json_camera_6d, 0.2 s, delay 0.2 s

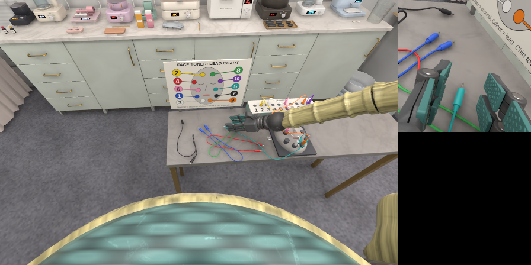R 171 -46 973, -74 0 67, 48 -70 53, 44. Base. Camera 810, 0 -60 -80
{"arm": {"position": [0.171, -0.046, 0.973], "rotation": [-0.474, -0.714, -0.515, 0.480, -0.700, 0.529], "gripper": 0.044}, "base": [0.000, 0.000, 0.000]}

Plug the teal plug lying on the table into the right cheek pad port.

{"arm": {"position": [0.167, -0.044, 0.978], "rotation": [-0.467, -0.725, -0.507, 0.505, -0.689, 0.520], "gripper": 0.026}, "base": [0.000, 0.000, 0.000]}
